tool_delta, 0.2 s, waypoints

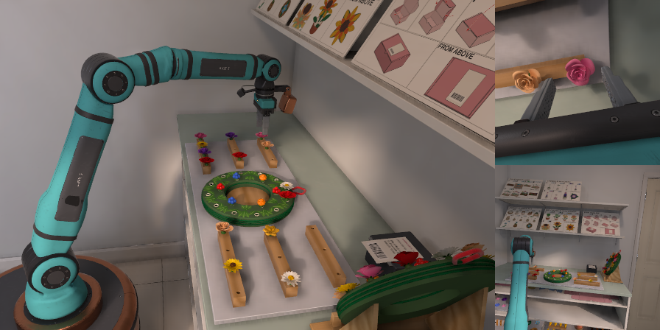R 79 570 1408, 0 100 0, -25 0 97, 66. Base. Camera 1499, 2 46 89, 100 -4 0

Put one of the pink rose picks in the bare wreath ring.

R502505521500500500490 B500500500
